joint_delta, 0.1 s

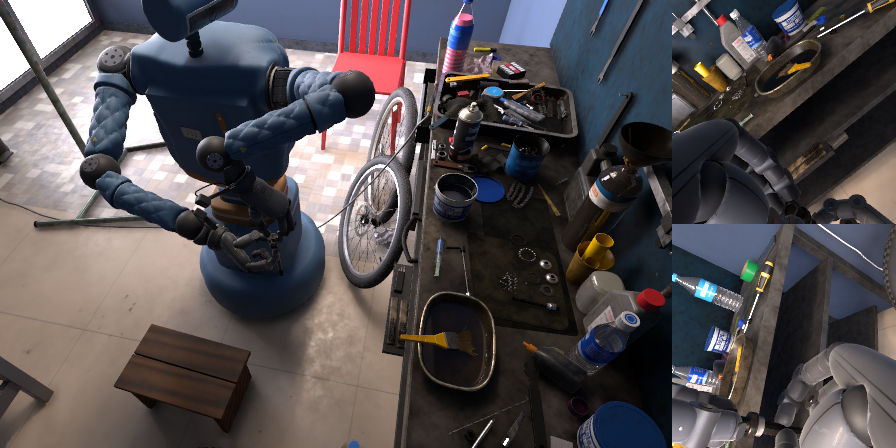R joints 82 -6 -90 71 -85 10 -93, 506 312 87, -42 91 3, 81 39 -44, 0, tips 17 37 107, 24 52 109, 6 45 63, -14 43 56. L joints 140 41 -121 112 95 -107 148, 508 306 146, 1 -1 -100, -3 -100 1, 11, tips 17 -32 123, 25 -60 125, 6 -59 124, -13 -41 63. Torso joints 216. Camera 1057 563 876, -63 -13 -76, -20 98 0

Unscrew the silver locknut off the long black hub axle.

R505499496501496498509500t506515495i499481481m500500500r500500500 L515437440403629492636497t501498500i500502499m500500500r500501501 T499
